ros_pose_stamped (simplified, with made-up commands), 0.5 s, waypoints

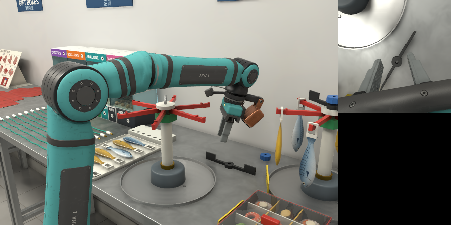R 641 134 118, -23 12 -97, 45 89 0, 46. Base. Camera 40 -677 528, 42 85 -31, 89 -45 -3
pose: {position: {x: 0.6414, y: 0.1343, z: 0.1179}, orientation: {x: -0.232, y: -0.964, z: -0.031, w: 0.126}}
gripper: {position: 0.0456}
base: {forward: 0.0000, left: 0.0000, turn_left: 0.000}

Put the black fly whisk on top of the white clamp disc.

pose: {position: {x: 0.6599, y: 0.1182, z: 0.0645}, orientation: {x: -0.372, y: -0.919, z: -0.049, w: 0.121}}
